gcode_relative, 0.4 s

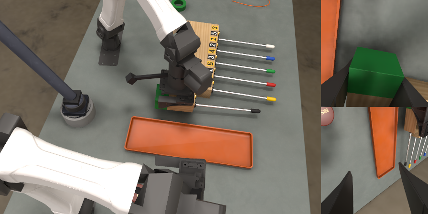R 278 -242 163, 25 57 -78, -1 81 58, 75. L 257 46 41, -1 1 -100, 4 100 1, 60. Camera 270 -436 781, -2 52 -85, 100 4 1

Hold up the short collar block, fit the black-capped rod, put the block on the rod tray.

T1 G91 G1 X-27.6 Y35.6 Z8.5 A9.0 B-3.8 C-2.4 S75.0
T2 G91 G1 X-20.8 Y-11.3 Z47.1 A-5.9 B-3.8 C-4.0 S49.8
